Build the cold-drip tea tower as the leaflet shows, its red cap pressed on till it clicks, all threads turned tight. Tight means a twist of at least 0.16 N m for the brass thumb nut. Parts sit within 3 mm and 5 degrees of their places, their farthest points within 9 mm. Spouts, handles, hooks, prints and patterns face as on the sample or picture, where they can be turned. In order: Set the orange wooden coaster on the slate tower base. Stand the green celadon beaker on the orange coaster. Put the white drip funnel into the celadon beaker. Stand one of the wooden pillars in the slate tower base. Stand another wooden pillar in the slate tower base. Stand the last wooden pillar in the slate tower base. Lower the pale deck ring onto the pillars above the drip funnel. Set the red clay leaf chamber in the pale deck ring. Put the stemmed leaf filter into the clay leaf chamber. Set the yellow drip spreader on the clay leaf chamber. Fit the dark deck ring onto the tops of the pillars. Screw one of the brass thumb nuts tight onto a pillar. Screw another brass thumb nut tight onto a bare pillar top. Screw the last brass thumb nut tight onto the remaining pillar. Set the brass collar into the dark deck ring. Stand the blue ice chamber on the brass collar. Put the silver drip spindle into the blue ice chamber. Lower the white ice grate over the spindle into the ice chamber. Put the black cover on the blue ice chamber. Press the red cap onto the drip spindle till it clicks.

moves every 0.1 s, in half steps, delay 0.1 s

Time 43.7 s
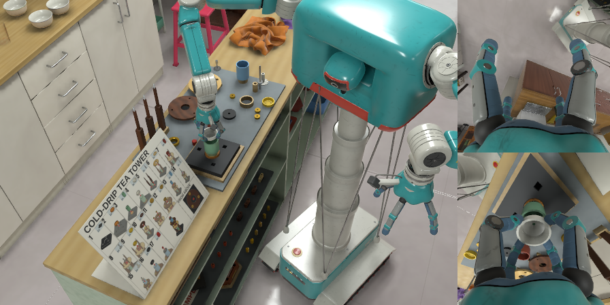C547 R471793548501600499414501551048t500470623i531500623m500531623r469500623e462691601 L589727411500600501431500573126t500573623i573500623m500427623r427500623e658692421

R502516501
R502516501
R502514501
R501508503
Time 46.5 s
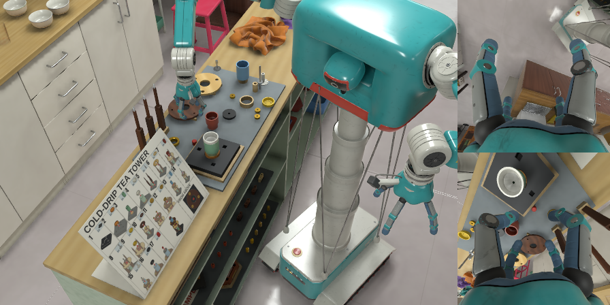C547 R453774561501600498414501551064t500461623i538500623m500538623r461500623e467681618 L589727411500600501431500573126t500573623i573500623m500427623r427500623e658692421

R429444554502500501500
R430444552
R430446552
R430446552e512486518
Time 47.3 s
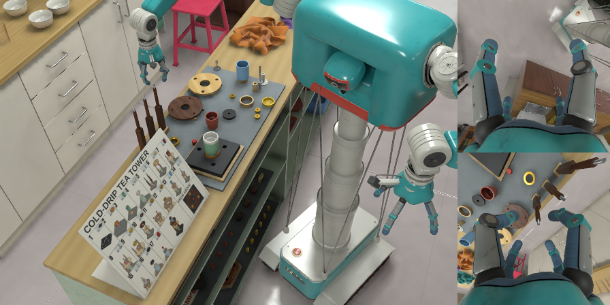C547 R423754583500600499414501551064t500461623i538500623m500538623r461500623e472676630 L589727411500600501431500573126t500573623i573500623m500427623r427500623e658692421

R493524506
hold
hold
hold
R502498501
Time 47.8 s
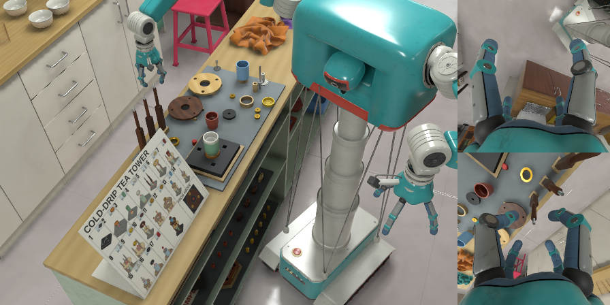C547 R422758584500600499414501551064t500461623i538500623m500538623r461500623e471678629 L589727411500600501431500573126t500573623i573500623m500427623r427500623e658692421

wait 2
Rt500508500i492500500m500492500r508500500
Rt500512500i488500500m500488500r512500500
Rt500512500i488500500m500488500r512500500
Rt500512500i488500500m500488500r512500500
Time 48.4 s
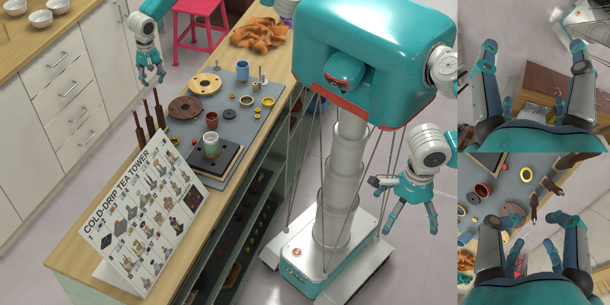C547 R422759584500600499414500551048t500470623i531500623m500531623r469500623e471678629 L589727411500600501431500573126t500573623i573500623m500427623r427500623e658692421

Rt500502499i497500499m500497499r503500499
Rt500507497i489500496m500489496r511500496
Rt500504500i495500500m500496500r505500500
Rt500502501i498500501m500498501r503500501
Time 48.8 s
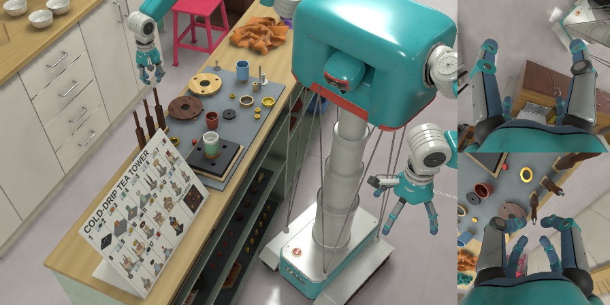C547 R422759584500600499414500551030t500478621i521500621m500521621r478500621e471678629 L589727411500600501431500573126t500573623i573500623m500427623r427500623e658692421

Rt500501502i500500502m500500502r500500502
Rt500504499i493500498m500493498r507500498
Rt500501500i499500500m500499500r501500500
Rt500505498i492500497m500493497r508500497
Rt500499501i503500501m500502501r497500501
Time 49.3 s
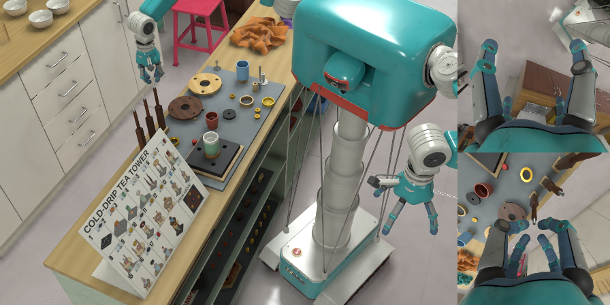C547 R422759584500600499414500551023t500482622i517500622m500517622r483500622e471678629 L589727411500600501431500573126t500573623i573500623m500427623r427500623e658692421

hold
hold
R500516500m500502501r498500501
R500534500
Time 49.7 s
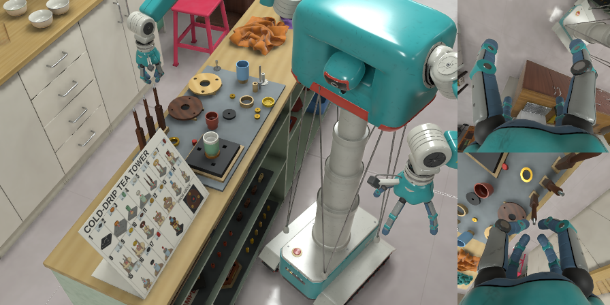C547 R422759584500600499414500551024t500481623i519500623m500519622r481500623e471678629 L589727411500600501431500573126t500573623i573500623m500427623r427500623e658692421

R500542500
R500540500
R501536498
R502530501499500502500
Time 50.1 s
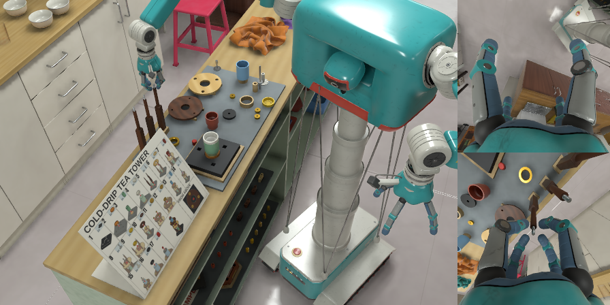C547 R421767584500600499414501551025t500481623i520500623m500519623r480500623e470681627 L589727411500600501431500573126t500573623i573500623m500427623r427500623e658692421

R502518501
hold
hold
hold
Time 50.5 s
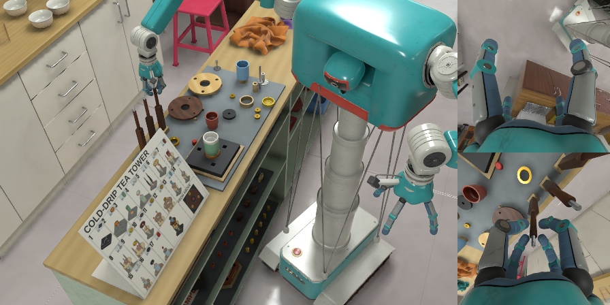C547 R421772583499600499414500551025t500481623i520500623m500519623r480500623e469683626 L589727411500600501431500573126t500573623i573500623m500427623r427500623e658692421

R501498503t500505500i496500500m500496500r505500500
hold
Rt500505500i496500500m500495500r505500500
Rt500505500i496500500m500495500r505500500
Rt500505500i496500500m500495500r505500500
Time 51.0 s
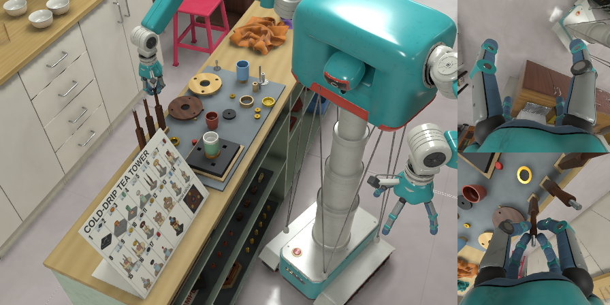C547 R421772584499600499414500551016t500486623i516500623m500515623r485500623e469683626 L589727411500600501431500573126t500573623i573500623m500427623r427500623e658692421

Rt500505500i496500500m500495500r505500500
Rt500505500i495500500m500495500r506500500
Rt500500499i495500500m500500499r506500499
Rt500500499i497500500m500500499r501500499
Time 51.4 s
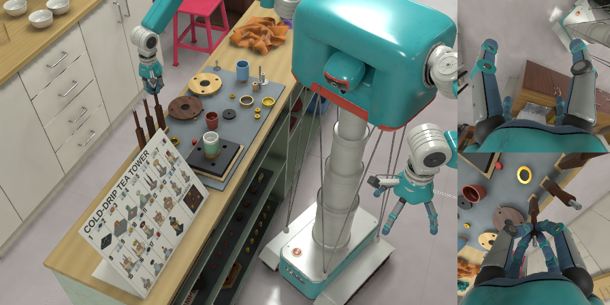C547 R421771584499600499414500551009t500490624i512500624m500512624r489500624e469683626 L589727411500600501431500573126t500573623i573500623m500427623r427500623e658692421

Rt500514491i483500489m500480488r519500488
Rt500526483i468500474m500466474r533500473
Rt500532473i461500459m500459459r541500457
R502488501t500530474i462500461m500460460r540500458
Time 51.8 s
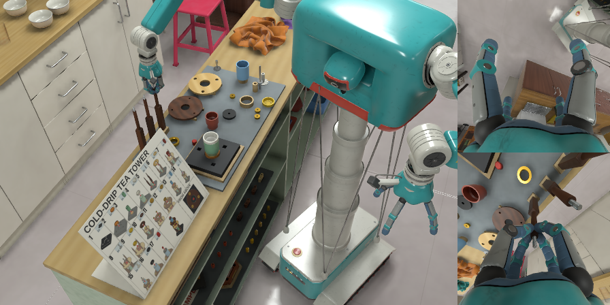C547 R421772584499600499414500551006t500492623i510500622m500511622r491500623e469683626 L589727411500600501431500573126t500573623i573500623m500427623r427500623e658692421

R502470501r539500459e504484502
R502456501t500529475
R503450499t500529476
R519458495
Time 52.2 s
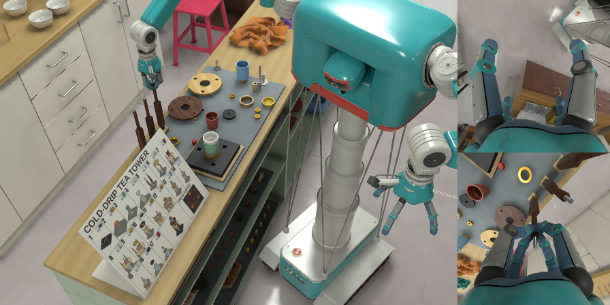C547 R422766584499600499414500551005t500493622i509500622m500511622r491500623e470680627 L589727411500600501431500573126t500573623i573500623m500427623r427500623e658692421

R547476492500502500500
R574490486
R592496483
R602498481500502500500
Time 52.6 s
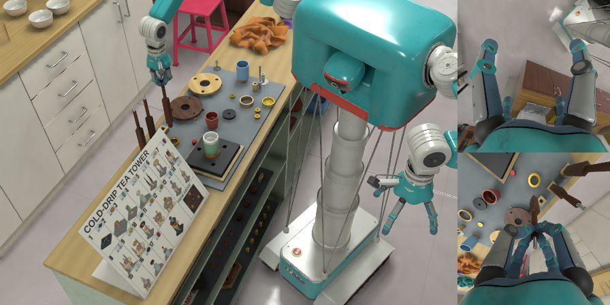C547 R436761581499600499414500552005t500493622i509500622m500511622r491500623e474676634 L589727411500600501431500573126t500573623i573500623m500427623r427500623e658692421

R603498479
R602498474499502497500
R600498469499502497500
R595496460500502500500
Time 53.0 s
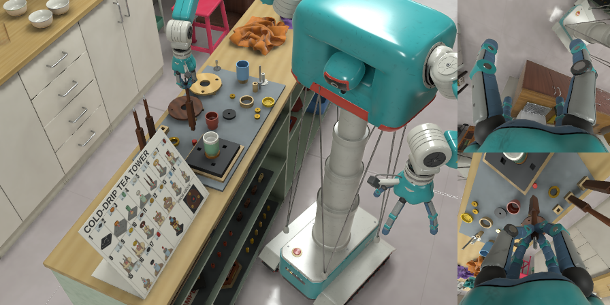C547 R455762576500600499415500553005t500493622i509500622m500511622r491500623e476676637 L589727411500600501431500573126t500573623i573500623m500427623r427500623e658692421

R591496450500502500500e483492469
R586498441e474492445
R577498433501504498500
R563498435
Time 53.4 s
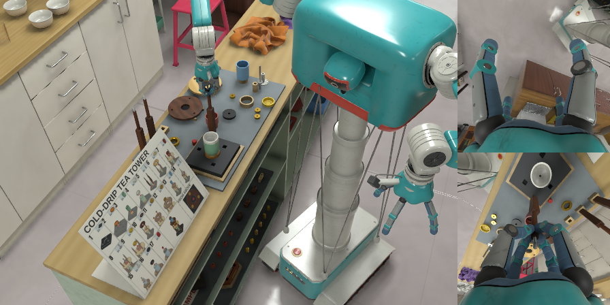C547 R474762565500600499416500554005t500493622i509500622m500511622r491500623e473674631 L589727411500600501431500573126t500573623i573500623m500427623r427500623e658692421

R546498448
R527498468
R512496488
Rt500528477i463501462r539501459
